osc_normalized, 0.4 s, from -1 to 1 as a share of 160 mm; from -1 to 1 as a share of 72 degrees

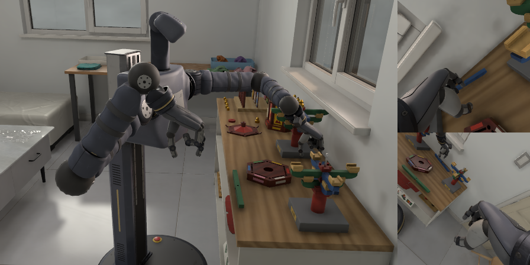R 341 -401 332, 1 0 -100, 82 57 0, 29, tips 15 16 125, 15 77 126, 7 43 74, -10 40 66, -22 39 59. L 610 194 140, -2 6 -100, -95 -31 0, 28, tips 15 -17 124, 15 -77 125, 7 -44 74, -10 -40 65, -21 -40 59. Base. Camera 674 -1157 694, -35 87 -35, 92 38 3

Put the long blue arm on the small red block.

[0.000, 0.000, 0.000, 0.000, 0.000, 0.000, 0.39, 0.000, 0.000, 0.000, 0.000, 0.000, 0.000, 0.000, 0.000, 0.000, 0.000, 0.000, 0.000, 0.000, 0.000, 0.000, 0.268, 0.417, -0.220, 0.036, 0.009, -0.031, 0.41, 0.000, 0.000, 0.000, 0.000, 0.000, 0.000, 0.000, 0.000, 0.000, 0.000, 0.000, 0.000, 0.000, 0.000, 0.000, 0.000, 0.000, 0.000]
